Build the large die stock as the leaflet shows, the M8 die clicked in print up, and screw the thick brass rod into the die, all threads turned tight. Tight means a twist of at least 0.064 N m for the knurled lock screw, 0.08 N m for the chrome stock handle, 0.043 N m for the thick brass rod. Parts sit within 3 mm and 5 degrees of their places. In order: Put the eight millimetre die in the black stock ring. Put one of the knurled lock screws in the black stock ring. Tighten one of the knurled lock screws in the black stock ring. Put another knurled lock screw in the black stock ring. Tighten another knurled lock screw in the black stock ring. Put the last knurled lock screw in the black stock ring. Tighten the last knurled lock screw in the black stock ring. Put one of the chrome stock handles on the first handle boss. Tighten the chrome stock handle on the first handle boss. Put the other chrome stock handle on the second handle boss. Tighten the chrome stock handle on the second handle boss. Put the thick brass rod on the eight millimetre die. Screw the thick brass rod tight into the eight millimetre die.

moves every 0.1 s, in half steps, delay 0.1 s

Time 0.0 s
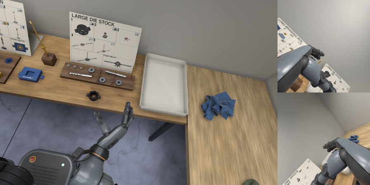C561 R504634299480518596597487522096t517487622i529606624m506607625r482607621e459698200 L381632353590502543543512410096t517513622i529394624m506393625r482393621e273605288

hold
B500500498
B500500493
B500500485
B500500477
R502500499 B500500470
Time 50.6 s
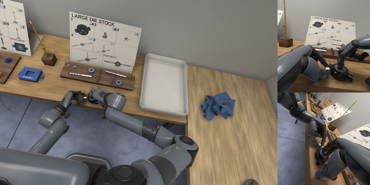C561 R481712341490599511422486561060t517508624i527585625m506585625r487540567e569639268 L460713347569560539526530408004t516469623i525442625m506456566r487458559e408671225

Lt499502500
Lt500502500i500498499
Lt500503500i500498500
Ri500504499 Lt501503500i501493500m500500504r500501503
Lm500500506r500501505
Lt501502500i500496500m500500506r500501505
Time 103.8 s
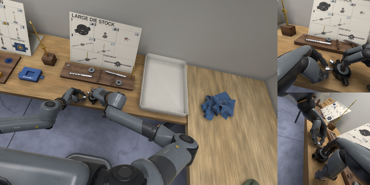C561 R481712342491599511422486562060t517508624i527585625m506585625r487540567e569639269 L460714347568571520532496405004t516469623i524442625m506456567r487458559e359655275

L507502505
hold
Ri500499499 Lt502494499i500505498
Lt502495499
Rm500509502
Rm500509502
L501502504503500500500t502493498i500506498e501500502
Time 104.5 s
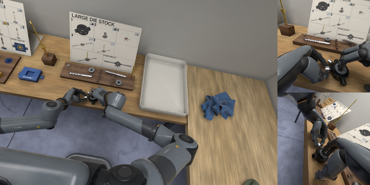C561 R481712342492599511422487562060t517508624i527585624m506585624r487540567e569639269 L462714347568571520532496405004t516469623i524442625m506456567r487458559e360656276

Ri500500501 L500502503520498502500t502495499i500504499e507512484
Rm500509502 L501504502537498504500
L502504499544500503500t502494498i500505498
L502506499541500503500t501495499
L500506500527500501500t500498500i500502500
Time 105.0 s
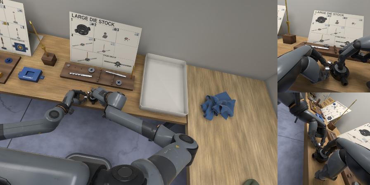C561 R481712342492599511422487562061t517508624i527585625m506586625r487540567e569639269 L462714347566564539533522408004t516469623i524442625m506456567r487458559e363660270

Lt500501500i500499500
Lt500502500i500499500
L501504504t499503500i500498500
Rm500507502 Lt499504500i500498500
Lt500507501i501494500m500500501r500500501
Lt500508501m500500504r500501504
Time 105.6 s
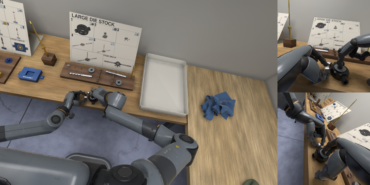C561 R481712342492599511422487562061t517508624i527585625m506586625r487540567e569639269 L462714347566561544533530410005t516469623i525439625m506456567r487458559e364661269

Lt500508501m500500506r500501505
Lt500508501m500500506r500501505
L497502503t499510501i500497500
Rm500507502 L488490502500502503500t499516500i501492500m500500502r500501502
L478476502502504512500t498521499i501487500m500500501e474480503
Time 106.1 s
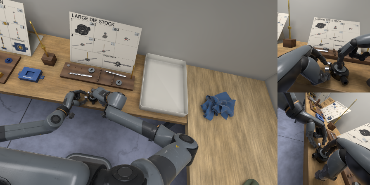C561 R481712342492599511422487562061t517508624i527585625m506586625r487540567e569639269 L462714347566561544533530410015t518476624i525434625m506456573r487459565e364661269

Ri500499501 L482470507509508529500t500519499i502484500m500500501e476478515
L492474512513512547500t500514500i502483500e485482523
Rm500507502 L497476515516516557500t501512500i502482500e493484529
L499478514517518561500t500512500i502482500e495482532
Rm500506501 L497478513518518563500t500512498i501486499e500484534
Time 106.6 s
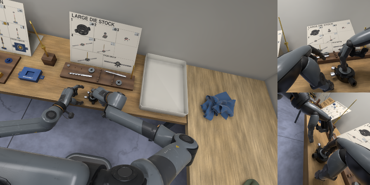C561 R481712342491599511422486562060t517508624i527585625m506586625r487540567e569639269 L458707348547576546512546412052t517501623i527410625m506456575r487460566e359656273

Ri500499499 L497478513518516563500i501491498e501484536
L497480513518516563500t500504499e505486537
L497482513518518563500e506486536
L497486513517518561500e509486536
L497488513517518561500e514488535
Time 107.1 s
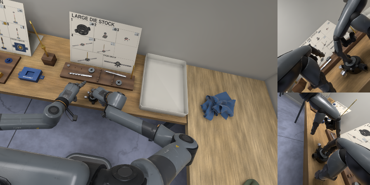C561 R481712343491599511422486562060t517508624i527585624m506585624r487540567e569639269 L456701351506583556467555423070t517514622i529398625m506456575r487460566e360652283

L497492513518516563500e515490534
Ri500500501 L497494513518516563500e517490533
L496498511517516561500e517490530
L496500511515518563500e517490530
L495502512515518563500e519492529
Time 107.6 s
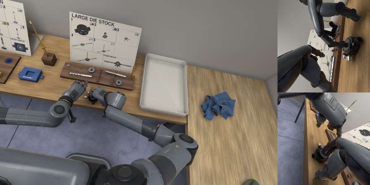C561 R481712342492599511422487562060t517508624i527585625m506585625r487540567e569639269 L454698354472564571428535440070t517513622i529398625m506456575r487460566e364649292

L493506514517516561500e519492526
L492508512517516561500e519492523
L493510511517516561500e518492522
L493510511517518561500e518492522
L490510513517518561500e514490520
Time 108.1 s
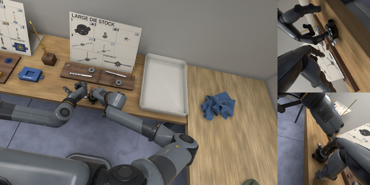C561 R481712342491599511422487562061t517508624i527585625m506586625r487540567e569639269 L452698356456527586410494456070t517513622i529398625m506456575r487460566e369647299

L490510513516516557500e512492518
Rm500505502 L493510511514514551500e514494517
L506516511508508532500
L516522507503502513500
Ri500500499m500505501 L514530504
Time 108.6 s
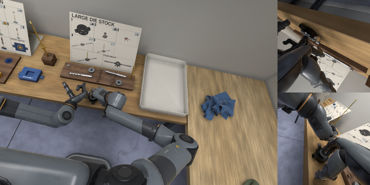C561 R481712342491599511422486562060t517508624i527585625m506585625r487540567e569639269 L451700359463494593417456465070t517513622i529398625m506456575r487460566e373645304

L505532503
L503522500
R498522501 L503512495r500500501
Ri500499500 L506512479i500495498
L508510462r500499501
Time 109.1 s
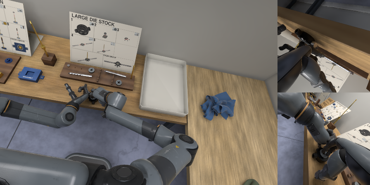C561 R481712342491599511423486562061t517508624i527585624m506586624r487540567e569639269 L452704359464494593417456465070t517513622i529399625m506456575r487460566e376648303

L508510450i501493497
Rm500505502 L505512447i501491497
Ri500500501 L505512449i501490496e505514488
L505514452i501489496e505512491
L504514461i501489496
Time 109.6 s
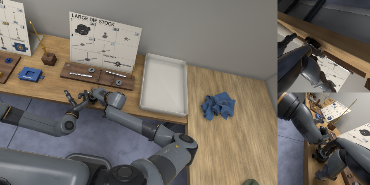C561 R481712343492599511422486562060t517508624i527585624m506585624r487540567e569639269 L454703348463493593417457464069t517513622i529399625m506456575r487459567e376651300

Rm500505502 L501512470i501488495
L502500483495502504500i501487495
L501488494i501487495
L499486506i501488495
L499492511i500495497
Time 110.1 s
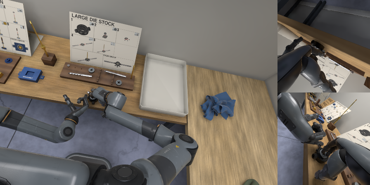C561 R481712343491599511422486562060t517508624i527584625m506585625r487540567e569639269 L455702341463493593418456464073t517513622i529391622m506456575r487459567e375652299

Ri500501500 L499498511i499505502
Li499508503
L498502504i499507503
hold
Ri500502500
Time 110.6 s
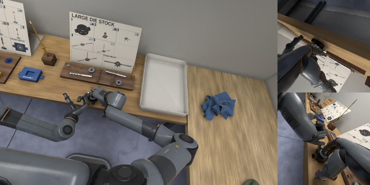C561 R481712343491599511422486562060t517508624i527584625m506585625r487540567e569639269 L455701342464493593418455465072t517513622i529393623m506456575r487459567e375651299

hold
L499502508
L497504534500502500500
L494504559498504501500
L493506576e501476523
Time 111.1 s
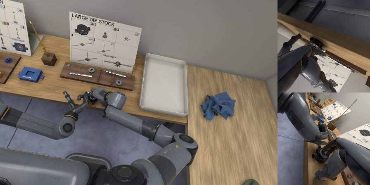C561 R481712343492599511422486562060t517508624i527585625m506585625r487540567e569639269 L454701347465493593418455465072t517513622i529395623m506456575r487459567e375650300

L493508576e506480523
L497518549
L498528517
Rm500505501 L501522502r500501499
L503514495
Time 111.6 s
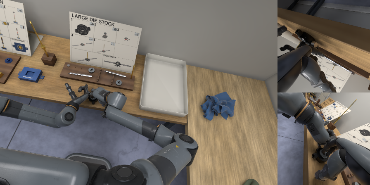C561 R481712342491599511422486562061t517508624i527585625m506586625r487540567e569639269 L453704359466494594417455467071t517513622i529396624m506456575r487459567e375647304

L505514481
L507514461i500497499
L508514447
L507516442
Ri500502501m500504502 L507516442i500494498
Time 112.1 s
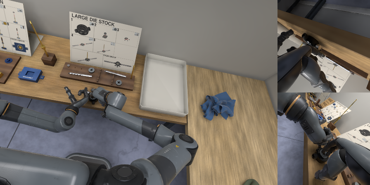C561 R481712343491599511422486562061t517508624i527585624m506586624r487540567e569639269 L454703352465494593417457466070t517513622i529399625m506456575r487460566e375648302

L504518445i501493497e507516486
L501518457i501491496
Ri500501500 L500514469i501490496
Rm500502501 L500502482i501488496
L499490496
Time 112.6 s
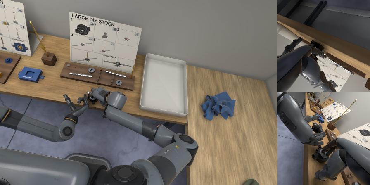C561 R481712342491599511422486562061t517508624i527585625m506587625r487540567e569639269 L455703342465493593417457465069t517513622i528400624m506456575r487460566e375651299

L499488506i500493498
L500494516i500499500
Rm500502501 L496500542i499503502
L494504565
L495518553
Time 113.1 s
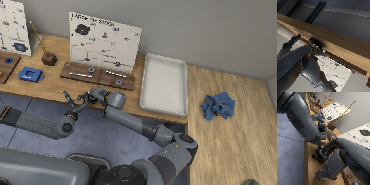C561 R481712343491599511422486562061t517508624i527585625m506586625r487540567e569639269 L454701347465493594418455466073t517513622i529393623m506456575r487460566e374650300

L498530525500500500500e512502505
Rm500502501 L499522506
Rm500501501 L498518494
Ri500501500 L500516474
L500516453i500495498
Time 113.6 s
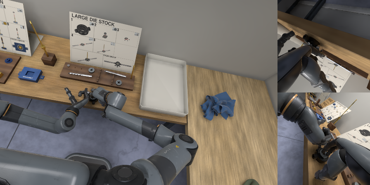C561 R481712343491599511422486562061t517508624i527585625m506586625r487540567e569639269 L454703352465493593417456465070t517513622i529398625m506456575r487460566e376649302

Rm500501501 L503516443i500494498
L503512451i501493497
L500500469i501491497
L498488488i501490496e494492505
Rm500500501 L500488503i501491496
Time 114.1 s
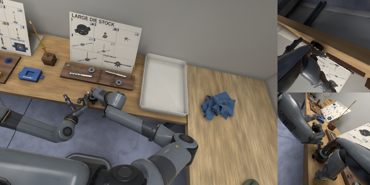C561 R481712343491599511422486562060t517508624i527585625m506586624r487540567e569639269 L455703341465493593417456465071t517513622i529396624m506456575r487460566e375652298

L500492516i500496498
L496498545i500501500
L492504566
L494518552
L498530523
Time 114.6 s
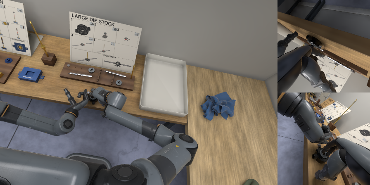C561 R481712343491599511422486562060t517508624i527584625m506585624r487540567e569639269 L454701351465493593418455466070t517513622i529398625m506456575r487460566e374649301

L501522504
Ri500502500 L498514494
L501514476i501491497
L501514457i501490496e502512490
L502514446i501488496e504512489
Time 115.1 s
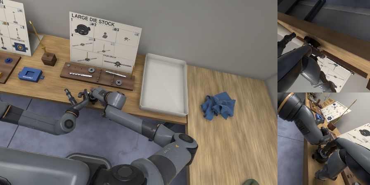C561 R481712343491599511422486562060t517508624i527584624m506585624r487540567e569639269 L454704349465493593417456465068t517513622i528402626m506456575r487460566e375650301

Rm500500502 L503510451i501487495
L503500469i501486495
L501490486i501487495
Ri500503501 L501488502i501489495
L500494510
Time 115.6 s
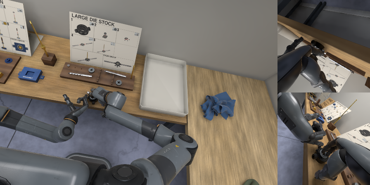C561 R481712343491599511422486561060t517508624i527585624m506585625r487540567e569639269 L455702341465493593417455466074t517513622i529390622m506456575r487460566e375651299

Li500502501
Rm500500501 L499500506i499504502
Li499504502
Ri500503500
Li500502501
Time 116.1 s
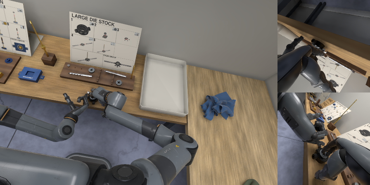C561 R481712343491599511422486561060t517508624i527585625m506585625r487540567e569639269 L455701342465493593418455466072t517513622i529393623m506456575r487460566e375650299

hold
Ri500503499 L497500503t500497501i500503501
L484490503497496497500t500492502i499509501
L473484502495490491500t500488502i499511501
Rm500500501 L478490505489476478500t500490501i499511500
Ri500499500 L489500509483462467500t500489500i499511500
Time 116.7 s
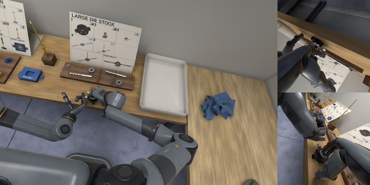C561 R481712343491599511422486561061t517508624i527587624m506585624r487540567e569639269 L451699342462496592417457464060t517506624i528404625m506456575r487460566e372649299

Ri500498501 L498504510480456460500t500490500i499512500e519528482
Ri500497501 L496504508478454458500t500489500i499512500
Rm500501502 L493504511480454460500t500488500i499511500
Ri500496500 L492506512480454460500t500490500i499512500
Ri500495500 L492506512481454458500t500491500i499512500
